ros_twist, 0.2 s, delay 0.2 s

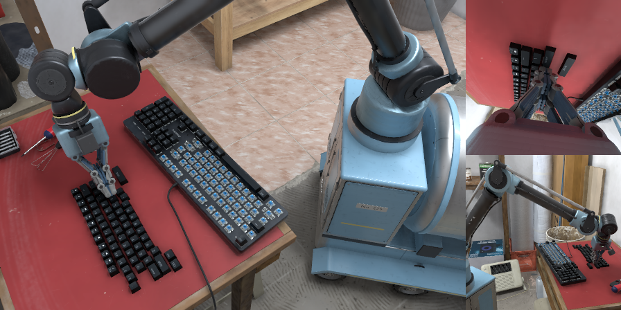R 883 448 31, -26 27 -93, -71 -71 0, 0. Camera 533 871 763, 11 -60 -79, -98 -19 1

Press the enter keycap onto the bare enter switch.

twist: {linear: {x: 0.045, y: -0.044, z: 0.001}, angular: {x: 0.00, y: 0.00, z: 0.00}}
gripper: {position: 0.000}
